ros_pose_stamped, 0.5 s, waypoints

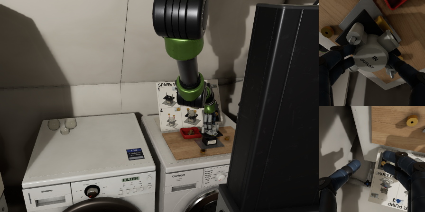R 618 -303 172, 66 -10 -74, -18 94 -28, 35, tips 0 -27 146, 12 25 147, -12 25 147. L 620 -113 114, -10 -13 -99, 78 -62 0, 48, tips 0 32 145, 12 -33 147, -12 -33 147. Base. Camera -576 375 772, 91 -15 -40, -15 -99 3
right_pose: {position: {x: 0.6182, y: -0.3029, z: 0.1724}, orientation: {x: -0.134, y: 0.924, z: -0.101, w: 0.342}}
right_gripper: {position: 0.0352}
right_thumb: {thumb_x: 0.0000, thumb_y: -0.0269, thumb_z: 0.1459}
right_index: {index_x: 0.0115, index_y: 0.0255, index_z: 0.1466}
right_middle: {middle_x: -0.0115, middle_y: 0.0254, middle_z: 0.1466}
left_pose: {position: {x: 0.6197, y: -0.1126, z: 0.1136}, orientation: {x: 0.898, y: 0.432, z: -0.075, w: 0.037}}
left_gripper: {position: 0.0484}
left_thumb: {thumb_x: 0.0000, thumb_y: 0.0322, thumb_z: 0.1455}
left_index: {index_x: 0.0115, index_y: -0.0331, index_z: 0.1465}
left_middle: {middle_x: -0.0115, middle_y: -0.0335, middle_z: 0.1467}
base: {forward: 0.0000, left: 0.0000, turn_left: 0.000}

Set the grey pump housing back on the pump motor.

right_pose: {position: {x: 0.6179, y: -0.3028, z: 0.1728}, orientation: {x: -0.134, y: 0.924, z: -0.101, w: 0.343}}
right_thumb: {thumb_x: 0.0000, thumb_y: -0.0263, thumb_z: 0.1459}
right_index: {index_x: 0.0115, index_y: 0.0257, index_z: 0.1466}
right_middle: {middle_x: -0.0115, middle_y: 0.0262, middle_z: 0.1465}
left_pose: {position: {x: 0.6196, y: -0.1124, z: 0.1155}, orientation: {x: 0.898, y: 0.432, z: -0.074, w: 0.038}}
left_gripper: {position: 0.0506}
left_thumb: {thumb_x: 0.0000, thumb_y: 0.0343, thumb_z: 0.1455}
left_index: {index_x: 0.0115, index_y: -0.0342, index_z: 0.1464}
left_middle: {middle_x: -0.0115, middle_y: -0.0346, middle_z: 0.1465}
base: {forward: 0.0000, left: 0.0001, turn_left: 0.000}
